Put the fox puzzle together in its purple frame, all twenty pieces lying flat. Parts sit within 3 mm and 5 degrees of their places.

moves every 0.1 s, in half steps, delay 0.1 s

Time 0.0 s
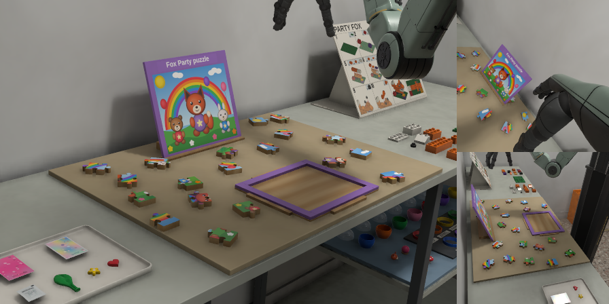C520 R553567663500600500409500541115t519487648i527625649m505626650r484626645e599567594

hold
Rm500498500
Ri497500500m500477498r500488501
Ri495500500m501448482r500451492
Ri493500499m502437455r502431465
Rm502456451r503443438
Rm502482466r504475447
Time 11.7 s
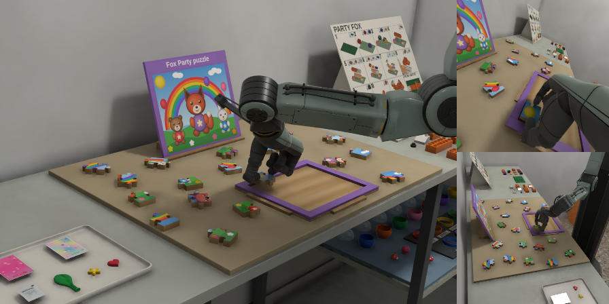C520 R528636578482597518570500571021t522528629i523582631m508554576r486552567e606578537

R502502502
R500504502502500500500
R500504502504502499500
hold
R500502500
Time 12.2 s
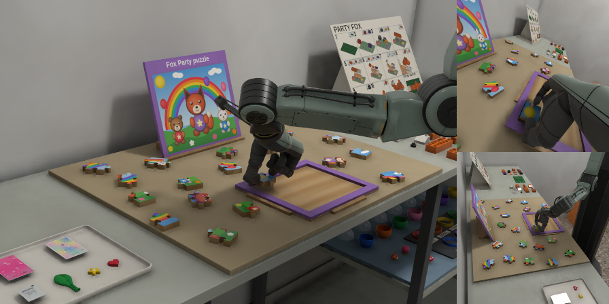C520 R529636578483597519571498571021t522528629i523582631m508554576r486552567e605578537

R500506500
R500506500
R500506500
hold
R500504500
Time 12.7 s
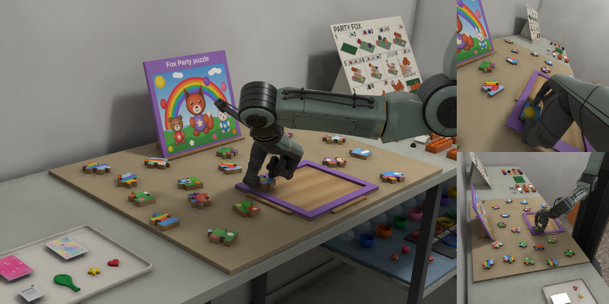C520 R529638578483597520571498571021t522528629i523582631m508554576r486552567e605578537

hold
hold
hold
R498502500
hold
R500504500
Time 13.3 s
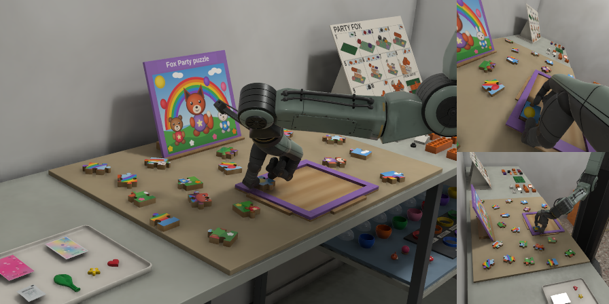C520 R528639578483597520571498571021t522528629i523582631m508554576r486552567e605578537

R500504500
R500504500
R500504500
R500504500
R500504500
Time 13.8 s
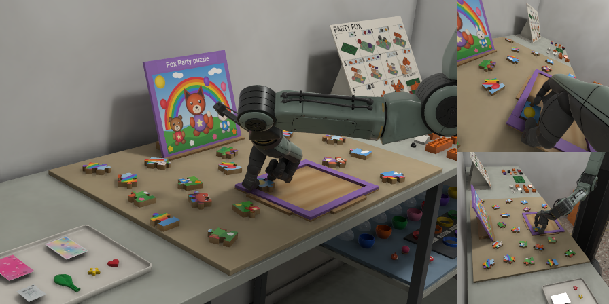C520 R528640578483597520571498571021t522528629i523582631m508554576r486552567e605578537

hold
R500502500
hold
hold
R500500500t501509497i502491497
R500498500t500503499i500497499
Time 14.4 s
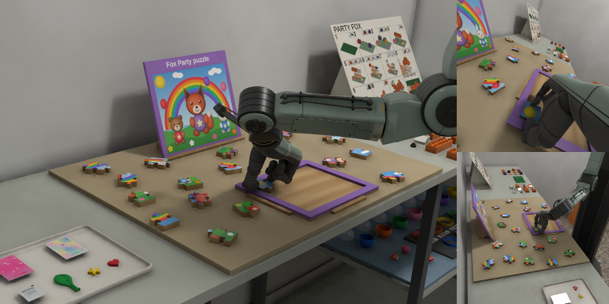C520 R528640578483597520571498571021t522528629i523582631m508554576r486552567e605578537

R500496500t500499500i499500500
R500494500500498498500i500501500
R501484508500490498500t500498500
R501472516500480498500t500498500i500504500m500499503r500499502
R503472530500464498500t500495500i499506499m500498508r500499506
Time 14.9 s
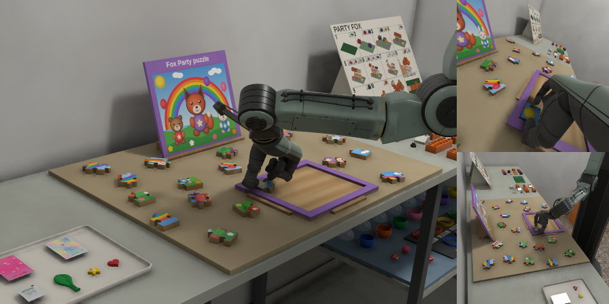C520 R528638579483597519568498573022t522527629i523583631m508554576r486552567e606578537

R503476542498450498500i499506500m500498509r501499506
R505480550497442496500i499504500m500500508r501499507
R505484550499438496500m500500506r500499506
R502490548499438496500r500498505
R502492548499442496500m500500502r500499503
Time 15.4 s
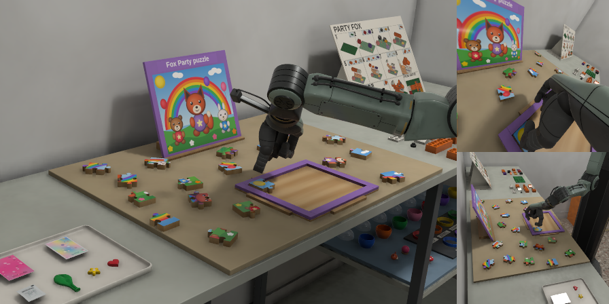C520 R529632590480598507527499596030t521522629i522590631m508552587r487549576e620581538

R502496546502444498500
R503498542502446498500
R503498540502450498500
R501500538502454500500
R501500538502454500500
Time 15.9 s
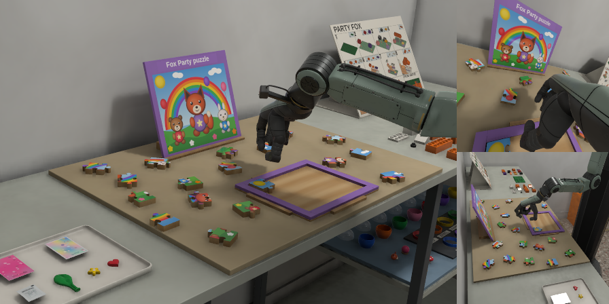C520 R530631601484599496474499597030t522522629i522590631m508552589r487548579e628581537

R503500538504454497500
R500500536504456497500
R500500536502456498500
R502500536502454498500
R503498538504454497500
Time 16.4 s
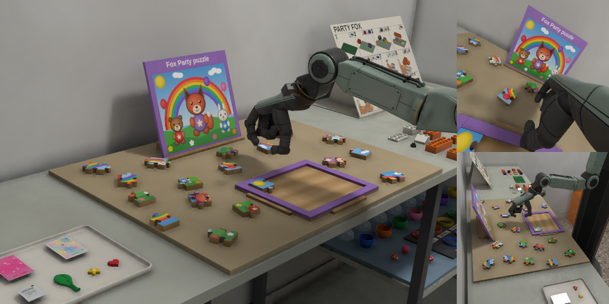C520 R530631611489599492436499576030t522522629i522590631m508552589r487548579e626581541

R501500538504452497500
R501500538504450499500
R503500540504448499500
R501500542504446497500
R502498544504444497500
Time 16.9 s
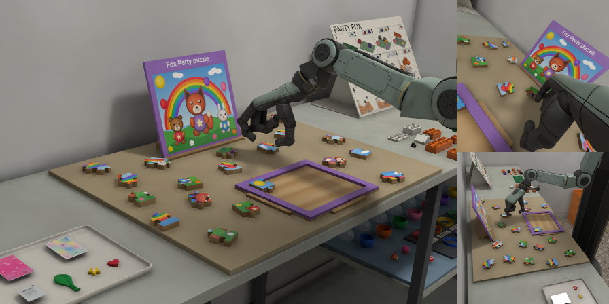C520 R531631622495600492408499538030t522522629i522590631m508552589r487548579e618579553

R502500546506440499500
R502502546506440499500
R504504544504442499500
R503504542504444501500
R503504540504450501500
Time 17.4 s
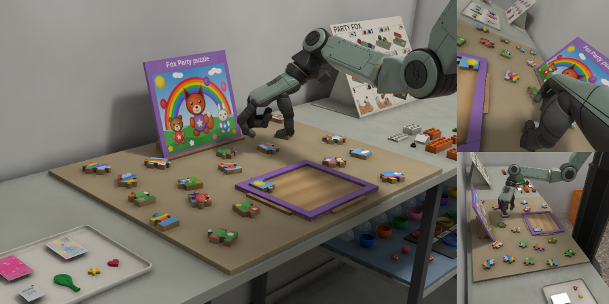C520 R532632635500600495402499482030t522522629i522590631m508552589r487548579e607570575

R502506534504456501500
R501510530504460501500
R500516524504468499500
R501520518502476500500
R501514508
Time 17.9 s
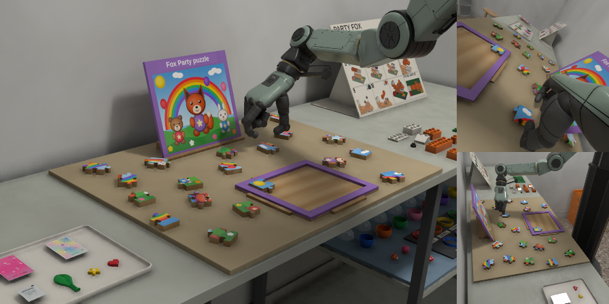C520 R533635644500600499417499444030t522522629i522590631m508552589r487548579e597555595

hold
R500500498502500500500
hold
R502502500
R503510495
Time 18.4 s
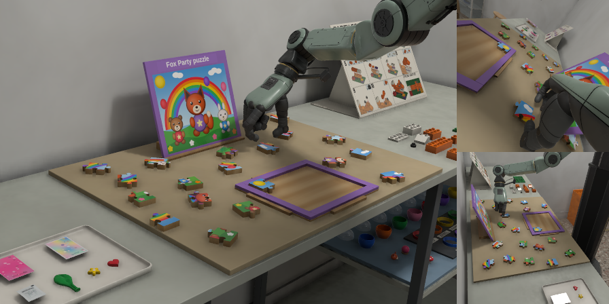C520 R533636645500600500420500440030t522522629i522590631m508552589r487548579e595551598

R506520489
R504522489500498500500
R503520495
hold
R500502500
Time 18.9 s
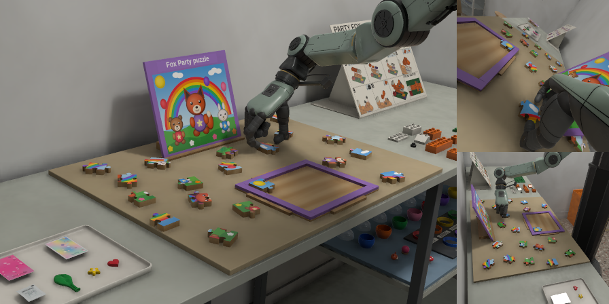C520 R534641643500600500421500439030t522522629i522590631m508552589r487548579e595551598

hold
hold
Rt501503499i501496499
Rt501505499i501495499
hold
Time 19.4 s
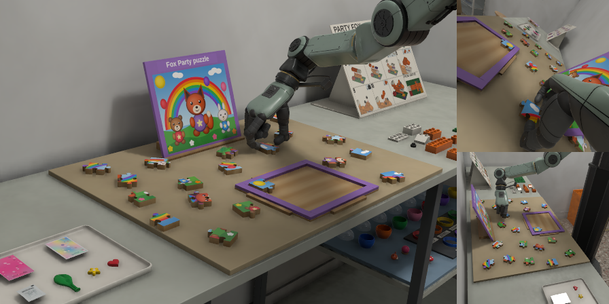C520 R534641643500600500421500439029t522523629i522590631m508552589r487548579e595551598

Rt500504500i500495500
Rt500503500i500495500
Rt500503500i501495500
Rt500498500i500499500
Rt500503499i501496499m500500499r500500499
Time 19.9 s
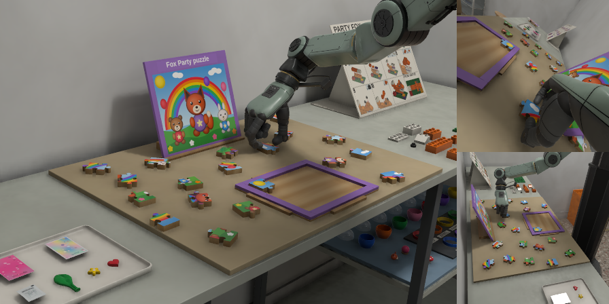C520 R534641643500600500421500439020t522528629i523583631m508552589r487548579e595551598

Rt500507498i501492497m500500496r500500496
Rt501511497i502490496
R500494500m500500496r500500496
R500480500t501512496i502488495m500500496r500500497
R499472494500504500500m500500496r500500497
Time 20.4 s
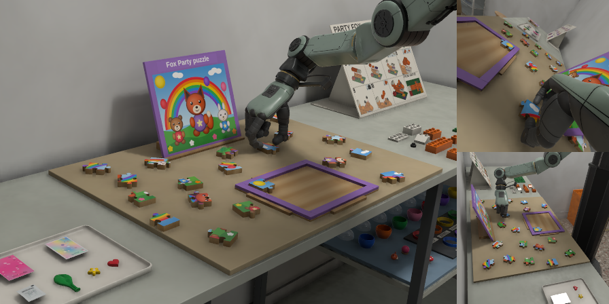C520 R534641643500600500421500439020t522528629i523582631m508552585r487549575e596551598

R501476484500512500500m500500496r500501497
R502478475498518500500
R501478471498520500500m500500496r500501497
R501480469500522500500
R503488459500530498500m500501497r500501497
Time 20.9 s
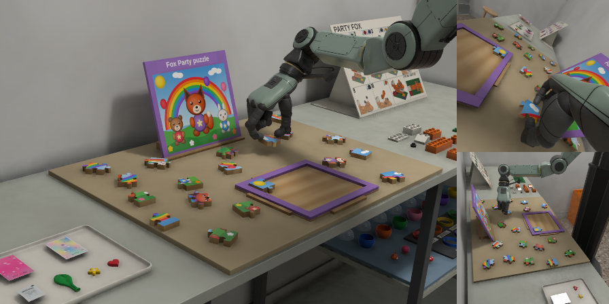C520 R534634639500600500414499449020t523528629i523582631m508552579r487550571e601562587

R503492449498536498500
R502494445498540500500
R503496437498546500500
R504500430498550500500
R503500426498552500500
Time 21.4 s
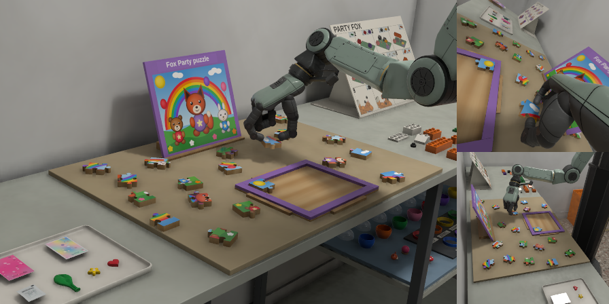C520 R535631625500600499402500483021t523528629i523582631m508553576r487551568e612575565

R503500424498554500500
R504500428498552502500
R504502432500550502500
R503502437500546500500
R504504440498542500500
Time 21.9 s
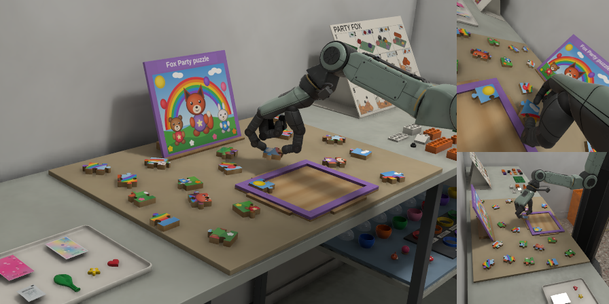C520 R535631605499600498405499532021t523528629i523582631m508553576r487551568e627581541

R502506445498542502500
R503506447498540502500
R502514453498532500500
R502522465500524500500
R501518482500514500500
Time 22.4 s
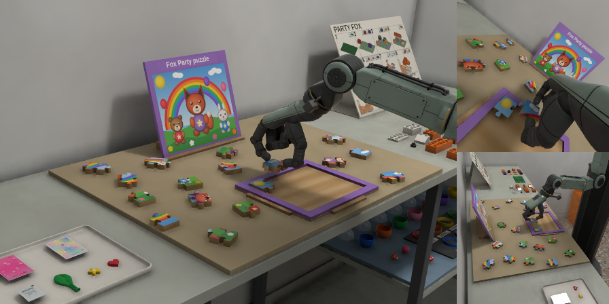C520 R536633590497600498424499565021t523528629i523582631m508553576r487551568e638581532

R501508494
hold
hold
R498502500
R498506498502500498500
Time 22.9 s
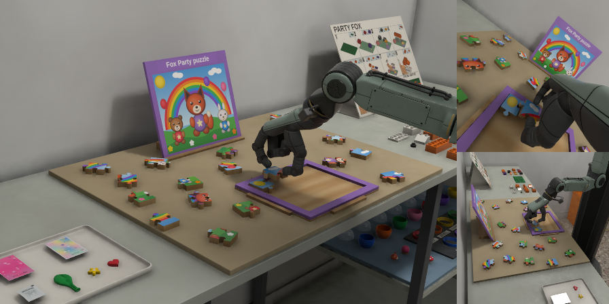C520 R536635588497600498428499570021t523528629i523582631m508553576r487551568e639581531

R498508498
R500508500500500498500
R502506500
R500504500
R500504500
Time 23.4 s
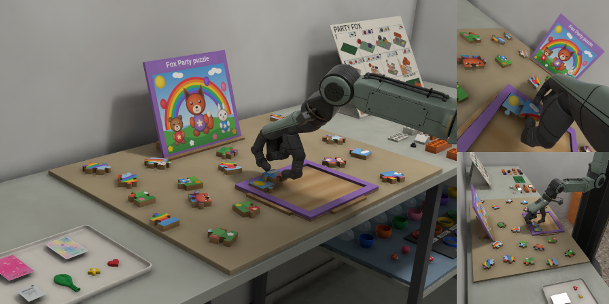C520 R536637587498600498428500570021t523528629i523582631m508553576r487551568e639581532

R500504500
hold
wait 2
R500502500
R500504498500502500500
hold
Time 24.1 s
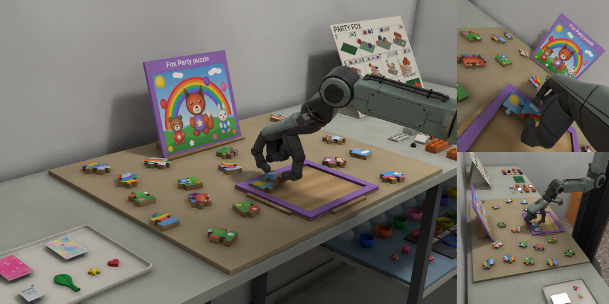C520 R536638587498600498428500570021t523528629i523582631m508553576r487551568e639581532

R500504500
R500504500
R498504500
R498506500
R500506500
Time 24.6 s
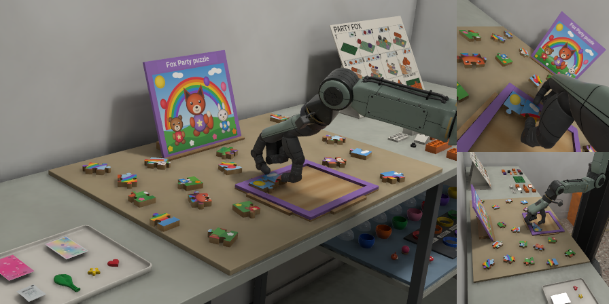C520 R536639587498600498429500570021t523528629i523582631m508553576r487551568e639581532

hold
hold
hold
Rt500506498i500494498r500501500
R500498500t500500499i500499500r500500501
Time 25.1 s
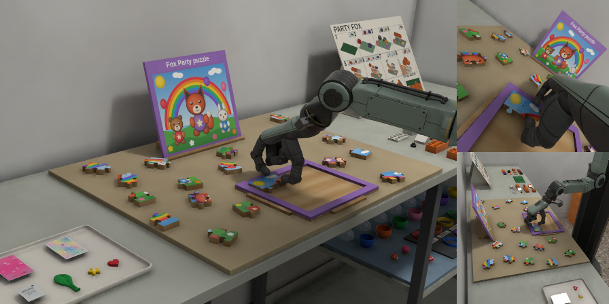C520 R536640587498600498429500570021t523528629i523582631m508553576r487551568e639581532

R500496500t500499500i500501500r500499500
R500492500500498500500
R493482493500494500500t500498500i500502500r500500499
R483470485498486502500t500496500i500505500m500499505r500499505
R462466466496470503500t499495501i499507500m500498508r500499506
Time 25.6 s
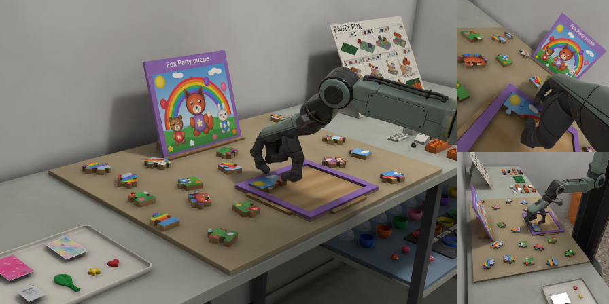C520 R535638587498600498428500569022t523527629i523584631m508553576r487550568e639581532

R442470449496456503500t499497500i499505500m500498509r500499509
R430480439494448503500m500500508r500499507
R426490436492444503500m500501505
R426496436492444503500r500500502
R426498436492444501500m500501501r500500501
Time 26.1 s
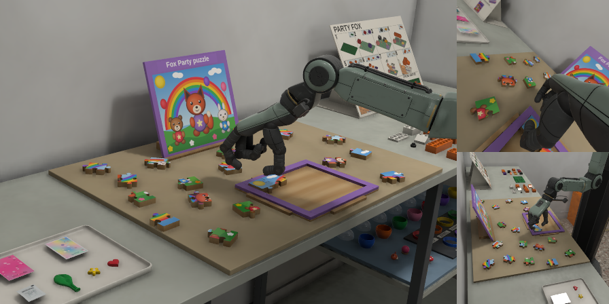C520 R520631573498600494406500534029t522523629i522590631m508552588r487548578e630582536

R423498434492444501500
R423498434490444502500m500500501
R425500434490442500500
R426500436492444499500
R431500441492448499500
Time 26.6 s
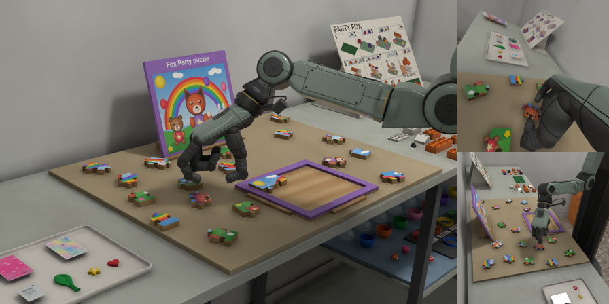C520 R499631555503599487402501480029t522523629i522590631m508552590r487548579e607578544

R436502446494454499500
R443502451494460499500
R454504459496466499500
R462508466496470499500
R464510468496474499500
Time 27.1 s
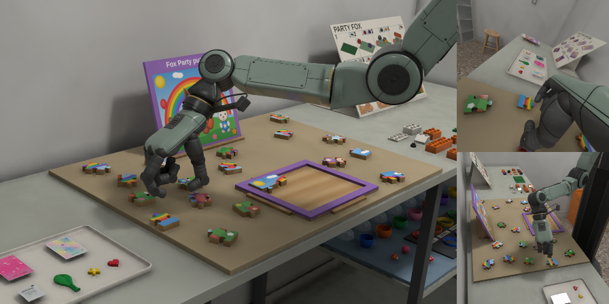C520 R483632540511598485419500442029t522523629i522590631m508552590r487548579e581567549

R469514473498478500500
R476522480498484500500
R488518488498490500500
R495506495
hold
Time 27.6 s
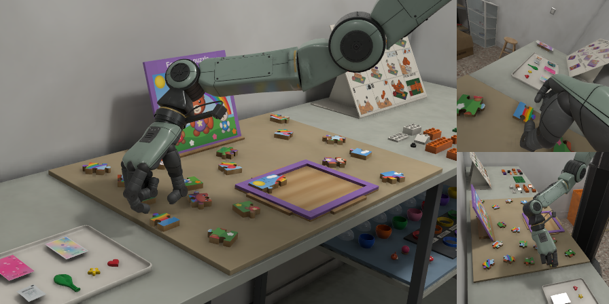C520 R476636534515598485431500427029t522523629i522590631m508552590r487548579e564553551

hold
R506510497
R509522492
R507524493
R504518497
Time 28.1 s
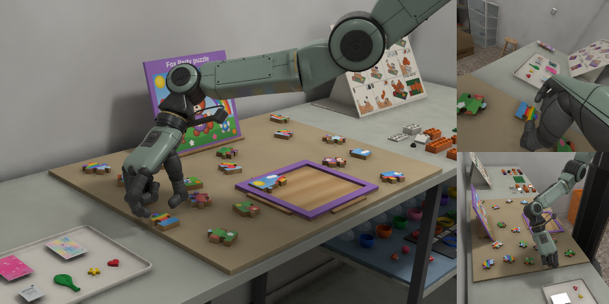C520 R477639533515598485431499427029t522523629i522590631m508552590r487548579e564554550

R502510500
R500504500500502500500
R500500500
hold
hold
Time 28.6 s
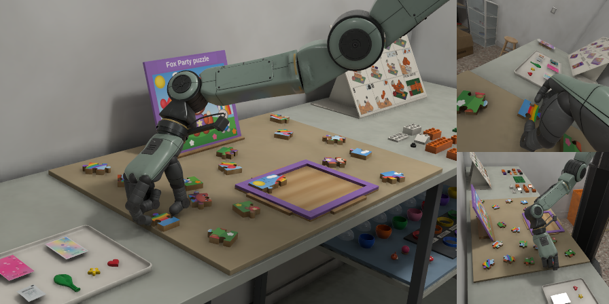C520 R477642533515598485431499428029t522523629i522590631m508552590r487548579e564553550

Rt500501500i500498500
Rt501504500i501495500
hold
Ri501495500
Rt500504500i500495500
Ri500495500
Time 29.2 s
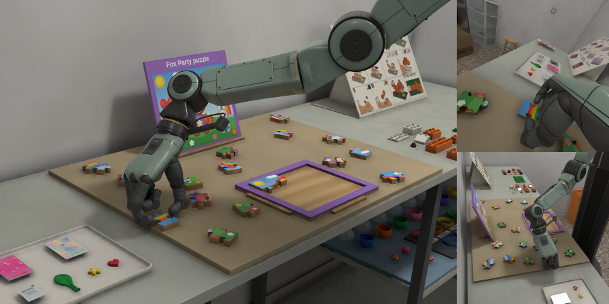C520 R477642533515598485431499428023t522526629i523585631m508552590r487548579e564553550

Rt500502500i500498500
Rt500503498i501496498m500500499r500500499
R500498500m500500497r500501498
R500486500t500505498i501495498m500500496r500500497
R500472502i501493498m500500496r500500497
